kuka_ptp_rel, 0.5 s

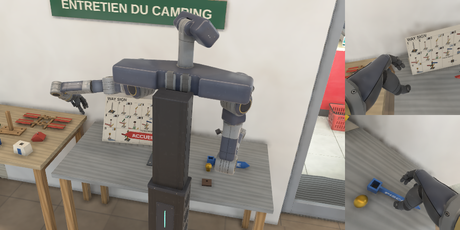R joints 38 -1 -35 85 16 -49 -15, 463 -158 850, -2 13 -99, 99 15 0, 62, tips 15 8 125, 24 86 126, 6 85 125, -10 40 66, -22 39 59. L joints 60 71 81 39 -30 -95 -72, 313 683 1039, 15 -40 -91, -94 -35 0, 56, tips 15 -12 125, 24 -82 125, 6 -83 125, -10 -40 66, -21 -40 59. Torso joints 744. Base. Camera -1131 -315 1938, 84 26 -48, 31 -95 3

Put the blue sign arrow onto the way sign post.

R: PTP_REL {A1 -1.24, A2 1.24, A3 -0.55, A4 -7.18, A5 1.46, A6 6.15, A7 -0.86}
R: GRIP(53.2)
R: SET_thumb({thumb_x -0.1, thumb_y 4.9, thumb_z 0.0})
R: SET_index({index_x 0.1, index_y -4.3, index_z 0.0})
R: SET_middle({middle_x 0.0, middle_y -5.1, middle_z 0.0})
L: GRIP(56.0)
